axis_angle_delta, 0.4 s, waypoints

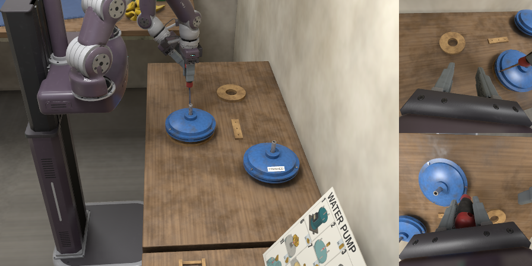R 367 87 197, -1 -1 -100, -20 98 0, 33. L 368 250 170, 68 -24 -69, -34 -94 0, 48. Base. Camera 261 -1403 1080, 8 79 -61, 100 -9 2

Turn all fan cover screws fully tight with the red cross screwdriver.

right position: 0.0 -0.1 -0.3; rotation: 0.10 -0.07 0.99 3.6; gripper: 2.4
left position: 0.1 -0.1 0.0; rotation: 0.40 0.06 -0.91 0.7
base: 0.0 0.0 0.0
